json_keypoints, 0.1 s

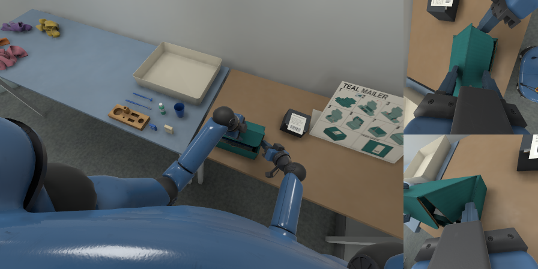R 534 -194 893, 74 39 -55, 25 -91 -32, 0. L 530 -71 971, 34 -40 -85, -90 13 -42, 57. Base. Camera 93 14 1671, 48 11 -87, 22 -98 0
{"right": {"points": [445.2, -241.3, 958.8, 531.6, -185.0, 896.6, 536.6, -203.3, 890.2]}, "left": {"points": [489.7, -23.1, 1072.9, 495.3, -65.7, 954.4, 564.9, -75.9, 986.6]}, "base": [0.0, 0.0, 0.000]}

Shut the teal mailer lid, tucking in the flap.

{"right": {"points": [444.7, -240.0, 952.5, 530.1, -183.7, 888.8, 535.0, -202.0, 882.4]}, "left": {"points": [465.4, -19.0, 1042.9, 499.2, -65.6, 931.3, 556.9, -74.1, 976.9]}, "base": [0.0, 0.2, 0.000]}
